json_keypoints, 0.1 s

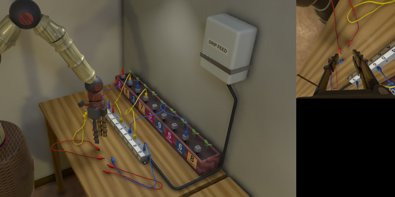R 527 -12 110, 2 -12 -99, 58 81 -9, 51. Base. Camera 344 -1210 1141, 28 78 -56, 95 -31 3
{"arm": {"points": [524.7, 3.2, 228.6, 506.3, -40.1, 112.7, 547.5, 16.9, 106.3]}, "base": [0.0, 0.0, 0.000]}

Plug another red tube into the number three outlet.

{"arm": {"points": [518.0, 16.4, 227.0, 493.8, -19.4, 109.6, 550.8, 22.0, 106.4]}, "base": [0.2, -0.1, 0.000]}
